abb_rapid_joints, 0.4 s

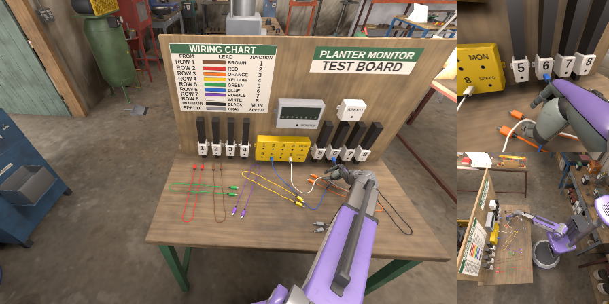R joints 50 78 149 47 -49 -16, 613 -451 916, 40 45 -80, 73 -69 -2, 14, tips 15 24 122, 15 71 123, 7 36 87, -8 31 79, -18 32 70. Torso joints 705. Base. Camera 38 153 1692, 73 -14 -67, -19 -98 0
MoveAbsJ [50.3,77.5,148.5,46.6,-49.0,-16.5], vmax, fine, tool0;
g_MoveTo 14.1;
Set_thumb [14.5,24.0,122.2];
Set_index [15.1,70.6,123.1];
Set_middle [6.5,35.8,86.6];
Set_ring [-8.3,31.0,78.6];
Set_little [-18.2,32.2,70.4];
Set_torso [705.4];
Set_base [0.0,0.0,0.0];

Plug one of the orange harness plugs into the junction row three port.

MoveAbsJ [49.5,77.1,147.0,46.1,-47.0,-14.9], vmax, fine, tool0;
g_MoveTo 13.9;
Set_thumb [14.7,24.1,122.2];
Set_index [15.1,70.5,123.2];
Set_middle [6.5,35.6,86.8];
Set_ring [-8.3,31.0,78.2];
Set_little [-18.0,32.1,70.3];
